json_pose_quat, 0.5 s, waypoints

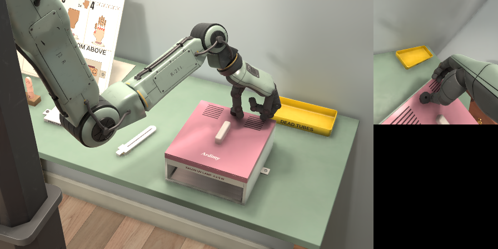R 526 -327 118, 1 0 -100, 31 -95 0, 40, tips 12 24 148, 30 84 150, 9 84 150, -13 48 80. Base. Camera -609 -530 1017, 73 25 -64, 33 -94 1
{"arm": {"position": [0.526, -0.327, 0.118], "rotation": [0.000, 0.988, 0.155, 0.004], "gripper": 0.040, "thumb": [0.012, 0.024, 0.148], "index": [0.030, 0.084, 0.150], "middle": [0.009, 0.084, 0.150], "ring": [-0.013, 0.048, 0.080]}, "base": [0.000, 0.000, 0.000]}

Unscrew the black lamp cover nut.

{"arm": {"position": [0.536, -0.300, 0.118], "rotation": [0.002, 1.000, 0.001, 0.001], "gripper": 0.035, "thumb": [0.023, 0.029, 0.149]}}
